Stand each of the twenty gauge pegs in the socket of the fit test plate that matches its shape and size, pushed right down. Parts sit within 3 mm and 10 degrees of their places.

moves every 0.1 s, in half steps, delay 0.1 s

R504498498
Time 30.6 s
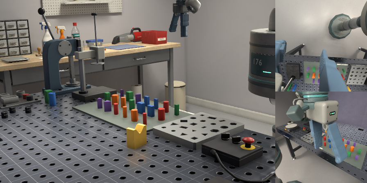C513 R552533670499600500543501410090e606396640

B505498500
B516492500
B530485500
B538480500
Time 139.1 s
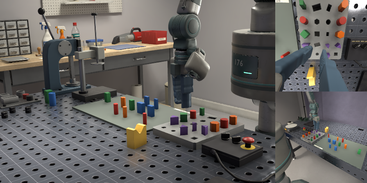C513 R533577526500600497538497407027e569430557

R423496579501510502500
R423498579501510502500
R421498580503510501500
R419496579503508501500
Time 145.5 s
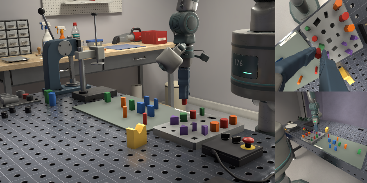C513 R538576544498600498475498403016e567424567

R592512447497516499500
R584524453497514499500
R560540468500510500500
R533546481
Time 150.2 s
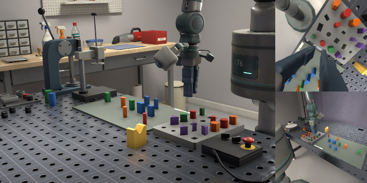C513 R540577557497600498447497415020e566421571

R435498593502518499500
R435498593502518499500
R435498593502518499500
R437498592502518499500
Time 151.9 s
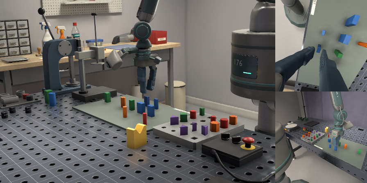C513 R502585609499600500421499439020e544435611

R504498498
R504498496
hold
hold
R504496498
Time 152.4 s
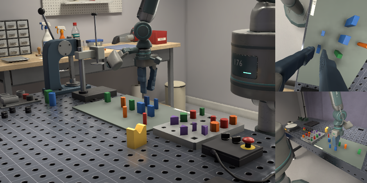C513 R503585609499600500421499439020e544435611

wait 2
R503508501
R503520501
R503532501
R502536499
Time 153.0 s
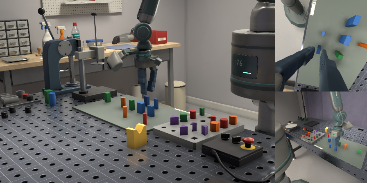C513 R503587609500600500421499439020e544436611

R502530499
R504520498
R504510500
R508504503
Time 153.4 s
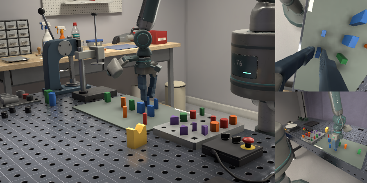C513 R503593609500600500421500439020e541442611

hold
hold
hold
R502498499500500500480
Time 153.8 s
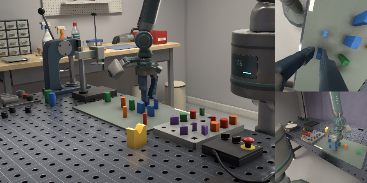C513 R503594609499600500421499439020e541442611

hold
hold
hold
hold
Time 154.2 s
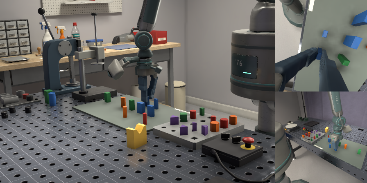C513 R503594609499600500421499439011e541442611

hold
R504488498
R504474498
R502456499
R502444499
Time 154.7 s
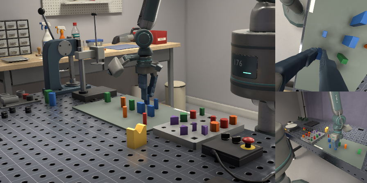C513 R503591609499600500421499439011e542441611

R511436490500494500500
R532432470500482500500
R550442448500470500500
R566462431500464500500
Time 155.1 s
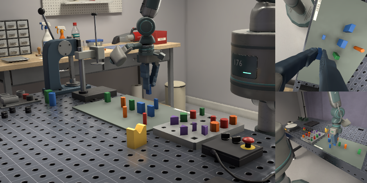C513 R507579606499600500426499433011e547430610

R574484425500462500500
R575494422500462500500
R576498424500462500500
R576498424500462500500
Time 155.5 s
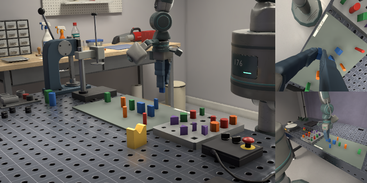C513 R521576590498600500446499416011e554423599

R578498423499462498500
R576498424499462498500
R575498422499462498500
R576498424498462501500
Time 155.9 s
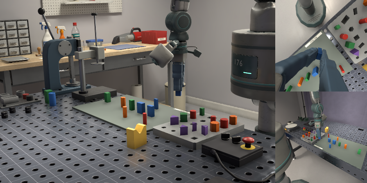C513 R536576575498600500471500404011e559420586

R576498424498460501500
R576498424500460500500
R573498423499462498500
R573498423499462498500
